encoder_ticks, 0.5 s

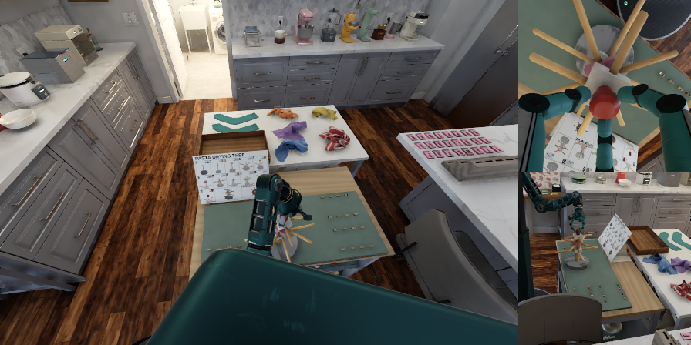R joints 86 23 95 -37 -98 -125, 42 -443 307, 0 1 -100, 90 45 0, 37, tips 0 -27 152, 23 13 152, -23 13 153. Torso joints 842. Base. Head -75 50. Camera 50 -76 1003, 16 -62 -77, -97 -25 0
3031,2311,3126,1628,930,626,37,0,-27,152,23,13,152,-23,13,153,842,0,0,2048,1191,2617

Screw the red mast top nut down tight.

3105,2242,3237,1957,1114,117,40,0,-28,152,24,14,152,-25,14,153,842,0,0,2048,1192,2617
